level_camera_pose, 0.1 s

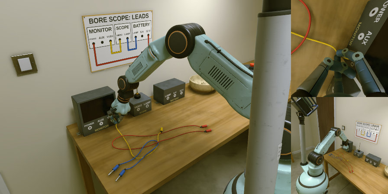R -168 579 866, -32 93 16, -44 -30 85, 13, tips 0 28 100, 6 -5 142, -7 -3 143. Base. Camera 629, -1 45 89, 100 3 0
R458645466468593516456470585013t500500500i500500500m500500500 B500500500

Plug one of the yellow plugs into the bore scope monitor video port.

R457645467467593517457470585011i486503493m512501494
